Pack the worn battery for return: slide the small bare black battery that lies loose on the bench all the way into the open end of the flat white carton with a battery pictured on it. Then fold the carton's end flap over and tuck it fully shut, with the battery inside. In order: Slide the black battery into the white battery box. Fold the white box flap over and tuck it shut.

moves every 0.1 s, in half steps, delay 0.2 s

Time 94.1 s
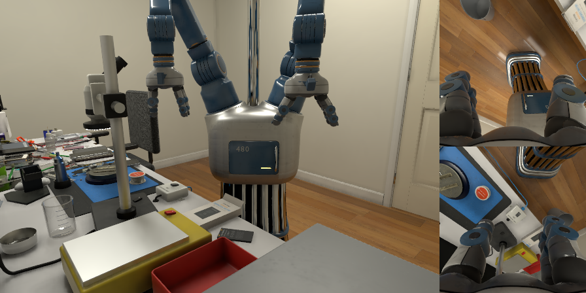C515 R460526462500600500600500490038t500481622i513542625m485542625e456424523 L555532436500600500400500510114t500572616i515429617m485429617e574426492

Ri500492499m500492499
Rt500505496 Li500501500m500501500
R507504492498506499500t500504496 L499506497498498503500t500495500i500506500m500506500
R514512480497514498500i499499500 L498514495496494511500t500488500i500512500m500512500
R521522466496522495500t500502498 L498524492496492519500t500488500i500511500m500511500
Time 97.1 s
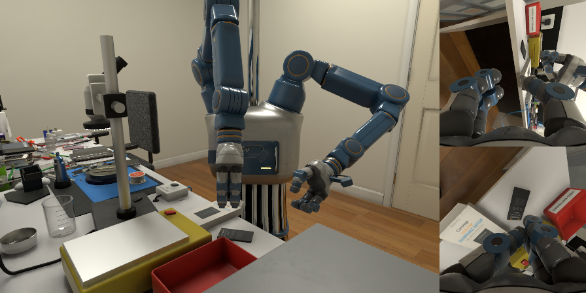C515 R504572398496592460492460409000t500509607i513525625m485524624e504463468 L549581419424530443473405486030t500527616i515474617m485474617e642539501

R495526497498502499500 L498518496495492513500
L498506499
L500500500
R501500503
hold
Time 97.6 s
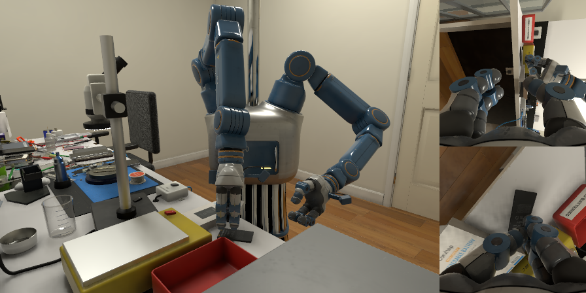C515 R504580396495591459489459410000t500509607i513525625m485524624e504469466 L549586417424517437487401489030t500527616i515474617m485474617e636550508

R499506502
R499518502
R499522502
R499516502
R503508499500496500500
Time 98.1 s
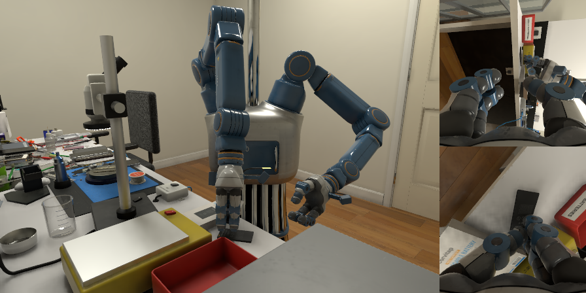C515 R504582397495591459489459410000t500509607i513525625m485524624e505471465 L549586418424517437487401489030t500527616i515474617m485474617e636550508

R506506497500486500500m499499500
R508506493500476500500
R510504490502468501500
R513504489502464501500i500498499m500501500
R514506487503464499500m501501500
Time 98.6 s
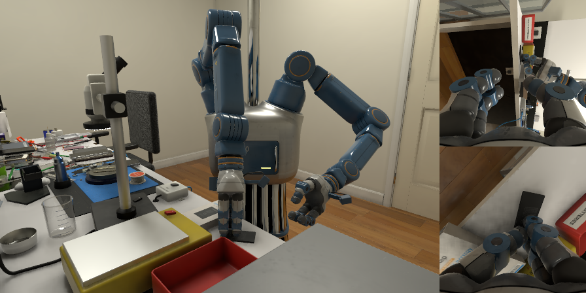C515 R505583395500591458501458409000t500509607i512525625m484524624e499472464 L549586418424517437487401489030t500527616i515474617m485474617e636550508

R516506488503462499500i500499499
R515506490503462499500t500502498i501498499m501500500
R516506493501464498500
R516506495500464500500i501499499
R516504500502462501500i501499500m502500500
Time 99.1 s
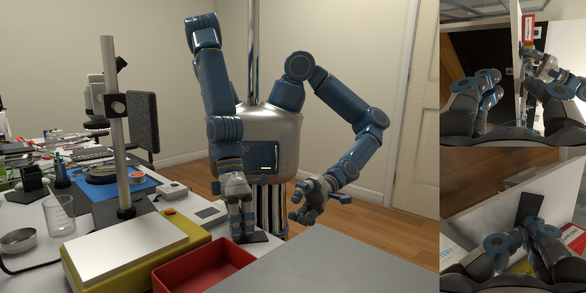C515 R509583392514591461531458415000t500510606i512525624m484524624e485477462 L549586418424517437487401489030t500527616i515474617m485474617e636550508

R514504508503462499500t500501499i501500500
R506506515503462499500i501500500
R498504520502462501500i501499500
R495504520502466501500t500500501
R495504518502472501500i500497500m501499499
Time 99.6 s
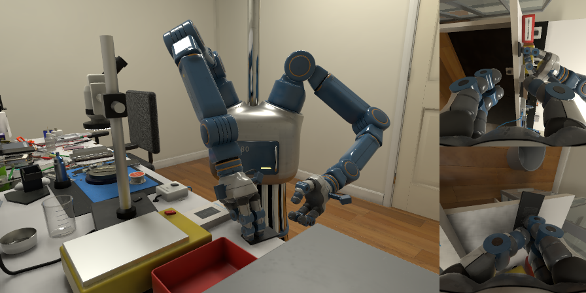C515 R512583393527591468558458430000t500511605i512526624m484525624e472482463 L549586418424517437487401489030t500527616i515474617m485474617e636550508

R496504511503482499500
R496504507i500495499m501498499
Ri500494499m501499500
Ri500494499m501500500
Ri499494499m500499500
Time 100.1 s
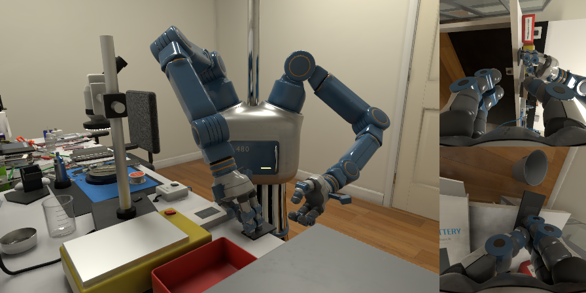C515 R511583396532591473569458441000t500511606i513525624m485525624e466485464 L549586418424517437487401489030t500527616i515474617m485474617e636550508

hold
R501500503i499494498 L492500493t500495500i500505500m500505500
R502496501i499492498m500498500 L480500482
R490472506501502503500 L467500472t500499500i500501500m500501500
R469440515501508503500i499496498 L460500466500502500500t500495498i500504498m500504498
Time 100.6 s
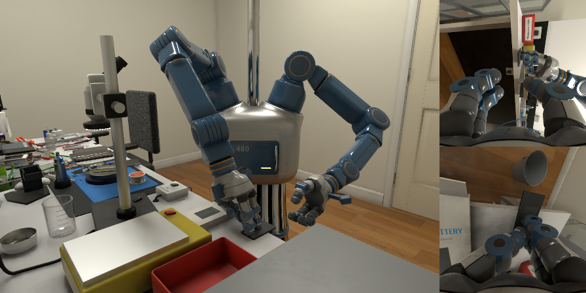C515 R511583396532591473569458441000t500511606i512523624m485524624e466485464 L547586416424517437487401489026t500525616i515476617m485476617e635551506

R446442527502516501500i499500500 L456500464t500499500i500501500m500501500
R424474537503524502500i500502500 L454500463t500496499i500503499m500503499
R414500543503526502500 L458500465t500494497i500505498m500505498
R411508544503526502500i500501500 L464502470t500493496i500506497m500506497
R425516538503524502500 L471500474t500502501i500498501m500498501
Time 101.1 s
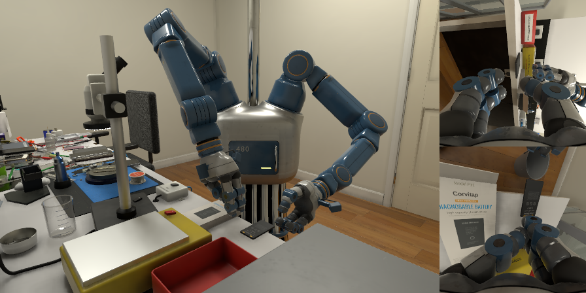C515 R497574402526592470561460431000t500511606i513523624m485523624e460469470 L536586407423517438487401490019t500521615i515480617m485479617e625553494

R448526528502516501500 L472498480t500502501i500498501m500498501
R471528516502508501500 L478500483t500501501i500499501m500499501
R487518507 L483500486t500503502i500498502m500498502
R496508502 L489498491i500499501m500499501
Ri499500500m499500500
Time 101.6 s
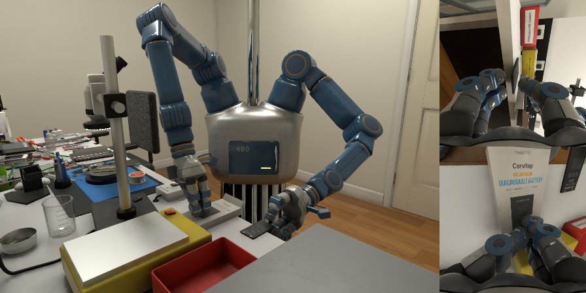C515 R482579410521593469550462422000t500511606i513524624m485523624e456468472 L528587400423517438487401489015t500519614i515481616m485481616e619553488

hold
hold
L495500504500496500500
Ri498499500 L493500505500492500500t500497500i500502500m500502500
L494500503t500495500i500505500m500505500
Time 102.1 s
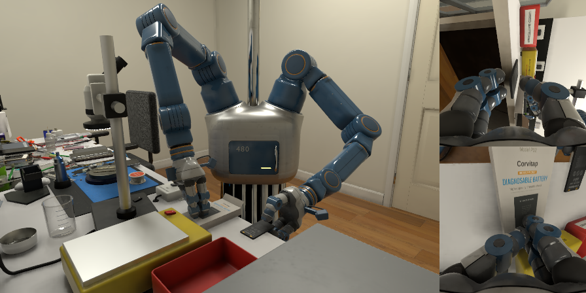C515 R482579410521593468550462422000t500511606i513524624m485524624e456468472 L527587400424517437487401489019t500522616i515480617m485480617e618554489

Lt500495500
Ri498500500 Lt500495500i500505500m500505500
Lt500495500i500506501m500506501
Lt500495500i500506503m500506503
Lt500495500i500507502m500507502
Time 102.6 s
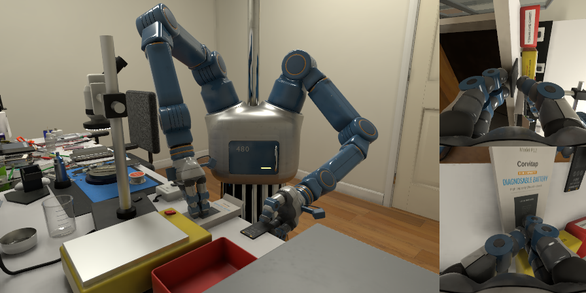C515 R482579410521593468550462422000t500511606i512524625m485524624e456468472 L526587400426517435487401489008t500516616i515485618m485485618e617556490

Ri498499500 Lt500494500i500508500m500508500
Rm499498499 L502498501t500498499i500505498m500505498
Ri498499499 L507496508t500496497i500505498m500505498
L513494521t500493494i500508496m500508496
Ri498499499 L518494545t500491493i500510495m500510495
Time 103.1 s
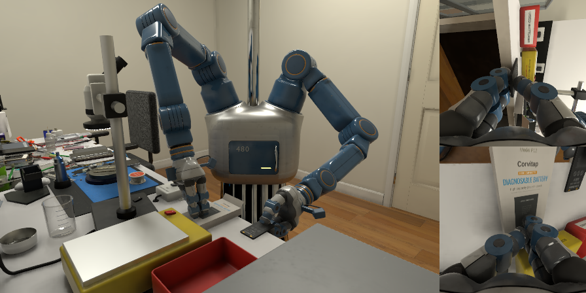C515 R482579410521593468550462422000t500511606i512524624m485525624e456468472 L527586401426517435487401489000t500512616i515489621m485489621e618556491

Ri498499499m499497499 L521496565500504500500t500491494
Ri498501499 L519496573
Ri498499499 L509498574500504500500m500508496
Ri498500499m499497499 L491500573
Rt500500499i498502499 L476500567
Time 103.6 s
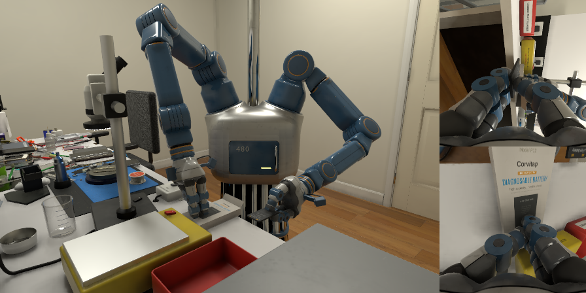C515 R482579410521593468550462422000t500510606i512523624m484525624e456468472 L531585418424517437487402489000t500511615i515490620m485490620e627557504

Ri499502499 L464498555
Ri499503498m499495499 L458500543
L462500527e486512501
Ri499503498 L472500514e494500485
Rt500501499i499501497 L485498506
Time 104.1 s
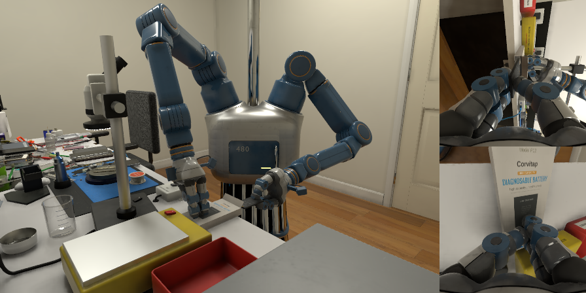C515 R482579410521592468550462422000t500510606i512524624m484524624e456468472 L522585431424517437487401489000t500511615i515490620m485490620e624563512

Ri499500500 L495498502
Rt500501499i501500502
Rt500502499i501498502
L498500499
L491500492
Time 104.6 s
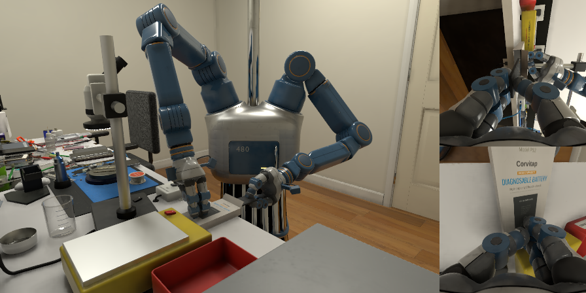C515 R482579410521593468550462422000t500511605i512526624m484524624e456468472 L520585432424517437487401489000t500511615i515490620m485490620e624563511

Rt500500501i500501500m499495499 L479502484e490494469
Ri500500501 L472504477e484490454
Rm499496500 L468504475e480492454
Rm499497500 L472504477e480494461
Ri500498500 L479506481e484494468
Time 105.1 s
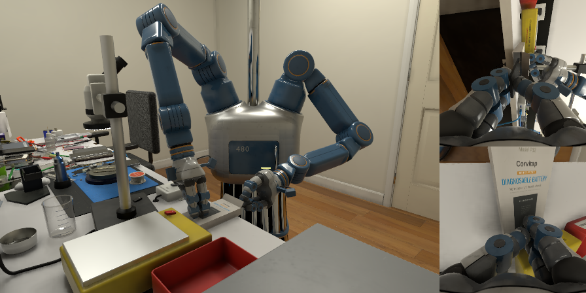C515 R482579410521593468550462422000t500511605i512526625m484523624e456468472 L515586427424517437487401489000t500511615i515490620m485490620e620562502

Ri500499500m499498500 L483506486e486496476
L487504490t500494496i500506497m500506497e489496482
Ri500499500m499498499 L491502495t500498499i500502499m500502499
Ri500498499m499499500 Lt500501500i500499499m500499499
Lt500501500i500498497m500498497
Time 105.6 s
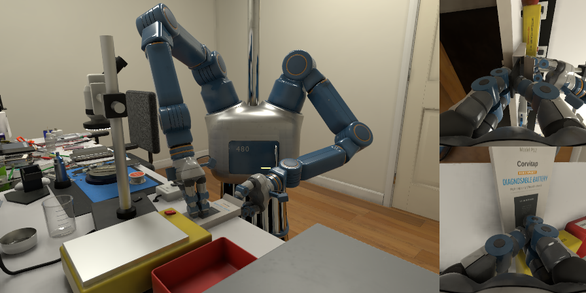C515 R482579410521593468550462422000t500511606i512525625m484522624e456468472 L510587424424517437487401489000t500512615i515490620m485490620e616561497

Lt500502500i500497498m500497498
Ri500497499m499500500 Lt500503500i500496498m500496498
Lt500505500i500492500m500492500
Li500495499m500495499
Ri500496499m499500500
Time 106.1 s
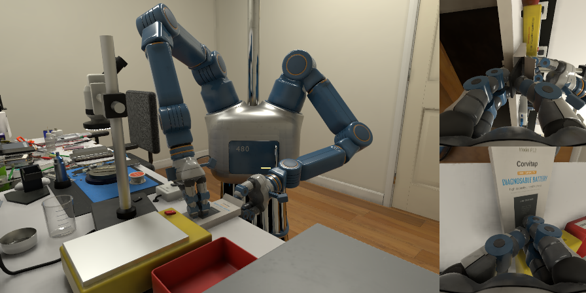C515 R482579410521593468550462422000t500511606i512525624m484522624e456468472 L510587424424517437487401489006t500515615i515486618m485486618e616561497

Rm499501500 L500500500t500501500
Lt500501500
Ri500496499
Ri500495499m500502500
Rm500502500 L500502500
L502502501
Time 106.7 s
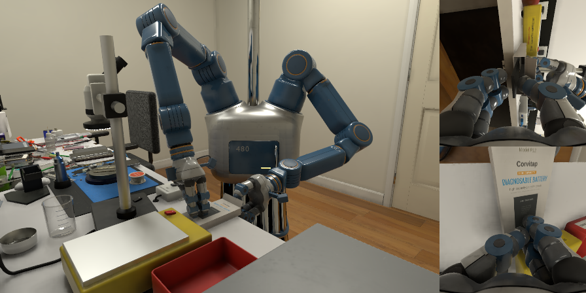C515 R482579410521593468550462422000t500511606i512524624m484522624e456468472 L510587424424517437487401489013t500518615i515483617m485483617e616561497

Ri500496499m500503500 L509500508
Rm500503499 L519500515
L527502522
Rm500503499 L527504525
Rm500502499 L512510511e508502514
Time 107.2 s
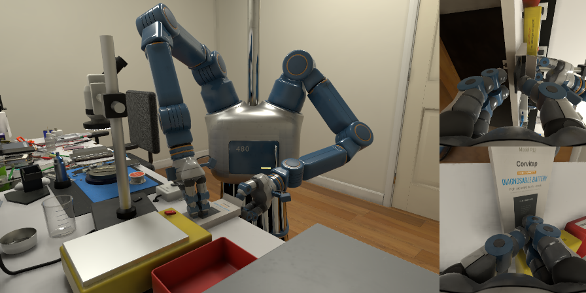C515 R482579410521593468550462422000t500511606i512523624m484523624e456468472 L514588427424517437487401489013t500518616i515483617m485483617e619561501

Rm500505500 L494516494e491504495
Rm500500501 L481512485e482502478
Rm500501501 L477504480e481496469
Ri499497499m500500501 L477500480e482494467
Rm500497500 L478500483e484494472
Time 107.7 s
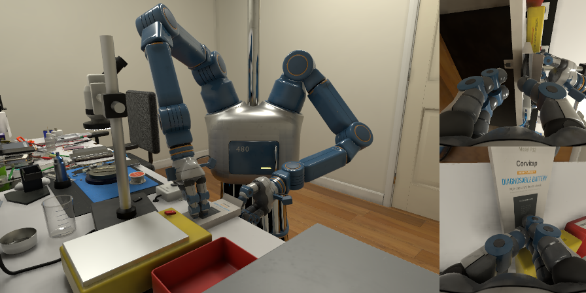C515 R482579410521593468550462422000t500511606i512523624m484527624e455468472 L513590426424517437487401489013t500518616i515483617m485483617e618561499

L485500487
Ri499496499 L489500491t500499500
L494500494
Rm500498500
Rm501498500
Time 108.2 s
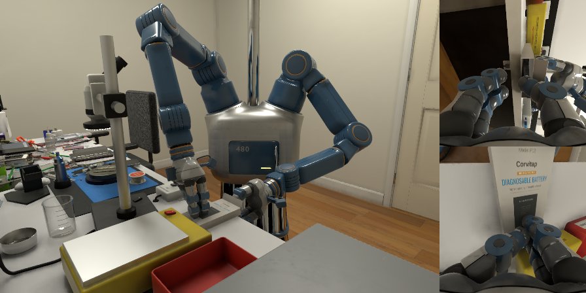C515 R482579410521593468550462422000t500511606i512523624m484525624e455468472 L509590422424517437487401489013t500519616i515483617m485483617e615561494

hold
Rm501499500 L502500501501500498500t500503500i500497500m500497500
L514496512506502494500t500508500i500493500m500493500
Ri500496500m501499500 L525488521510502490500t500509500
L525472521514500483500t500506500
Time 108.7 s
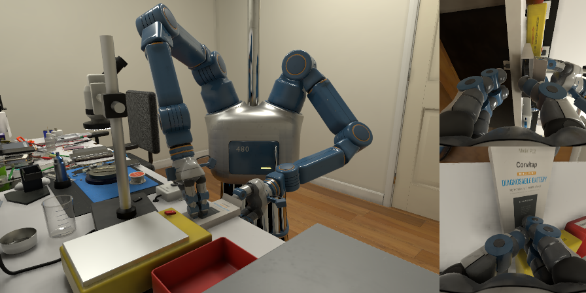C515 R482579410521593468550462422000t500511606i512523624m484524625e456468472 L510590423424519438485402488018t500521616i515481617m485481617e617558492

L515460513517500478500t500502500
Ri501498500 L502460501518500476500
Ri501496499 L489466491516500479500
Ri501495499 L476478482512500486500
Rm500499499 L471492479508500491500
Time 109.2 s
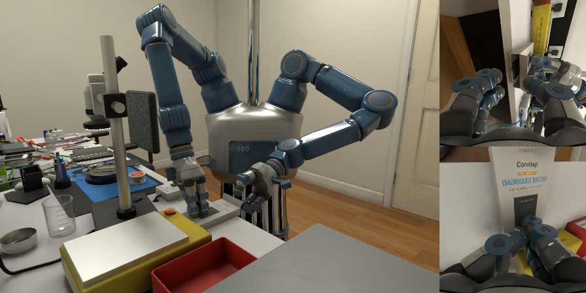C515 R482579410521593468550462422000t500510606i512523624m484524625e456468472 L513581425430542442468409474028t500526616i515476617m485476617e621527470

L481506485
Ri500494498 L494518494501500498500
Rm500499499 L506520506
Ri500499499m500498499 L512516511
Ri500498499m501499499 L515514513
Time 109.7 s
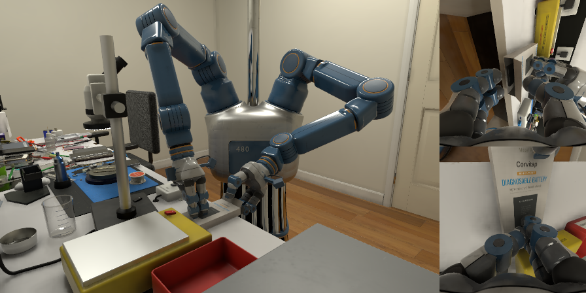C515 R482579410521593468550462422000t500510606i512522624m484524624e456468472 L509583423432547444464412470028t500526616i515476617m485476617e615524465

Ri500499500m501501500 L514516512
Ri500499500 L509518508
Rm500502501 L505520503
L501518503
Ri500499499m500501500 L498516499
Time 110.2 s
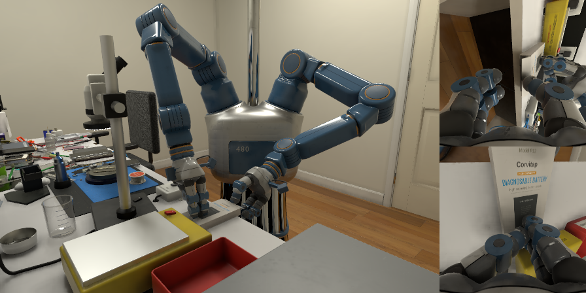C515 R482579410521593468550462422000t500511606i512524624m485525624e456468472 L512587425432547444464412471028t500527616i515476617m485476617e618528468

Rm500499500 L496508495
Rm500498500 L495504497
Ri500497499m500496500 L495502497
Ri500499500m500497500 L496500495
Ri501500500
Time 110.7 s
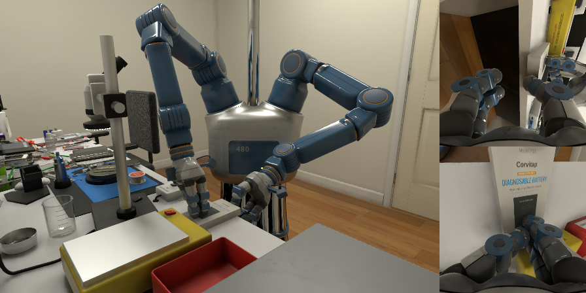C515 R482579410521593468550462422000t500511605i512524624m484525624e456468472 L511590425432547444464412470027t500526616i515476617m485476617e616530468

Ri501499500
Rm500499500
Rm500499500
R502502501i501498500 L502500501t500505500i500497500m500497500
R502496501m500498499 L511500509t500512500i500491500m500491500
R502488501i501496499m500499499 L523498520t500519500i500486500m500486500e522492510
R505468503i500498500 L539494533t500518500i500482500m500482500
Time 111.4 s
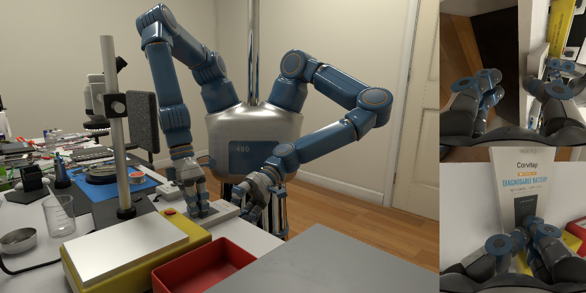C515 R482579410521593469550462422000t500511606i512524624m484524624e456468473 L512590425432547444464412470033t500529616i515473617m485474617e617530469

R508446507i500499500m500501500 L550486542t500517500i500481500m500481500
R512424511i499500500 L561476551t500517500i500480500m500480500
R516412512 L564472553t500518500i500480500m500480500
R516420512i500501500 L557474546t500518500i500482500m500482500
R511438509500500500500i500499500 L542478535t500517499i500484500m500484500
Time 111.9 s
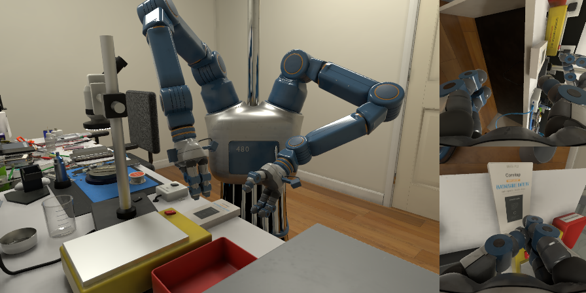C515 R485563412520593469550462422000t500511606i512524624m484523624e457456479 L526585437432547444464412470084t500554616i515448618m485448618e632525478

R504466505i500499500 L523488520t500512499i500489500m500489500
Ri500499500
Ri500501500 Li500496499m500496499
hold
hold
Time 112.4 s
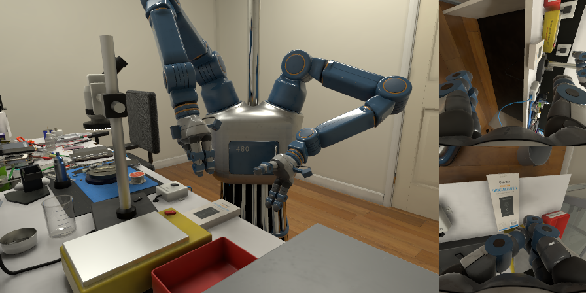C515 R486555413520593469550463422000t500511606i513525625m484523624e457450482 L532583441432547444464412470114t500572615i515431618m485431618e638523483

Ri500499500
Li500499500m500499500
hold
hold
Ri500497499
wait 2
Ri499500500
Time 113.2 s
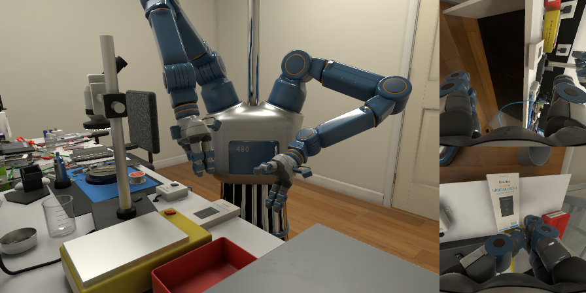C515 R486555413520593469550463422000t500511606i513524624m484523624e457450482 L532582441432547444464412470114t500572615i515429617m485429617e638523483

hold
hold
hold
hold
hold
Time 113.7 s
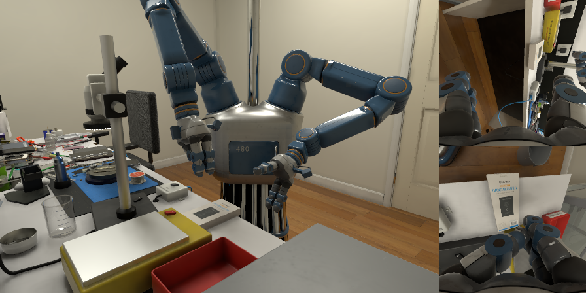C515 R486555413520593469550463422000t500511606i512524624m484523624e457450482 L532583441432547444464412470114t500572615i515429617m485429617e638523483

Ri499500500
Ri499500500
Ri499500500
Ri500499500
Ri500499500
Ri500501500
Ri500499500
hold
hold
hold
Ri500498500
hold
Ri500499500
done
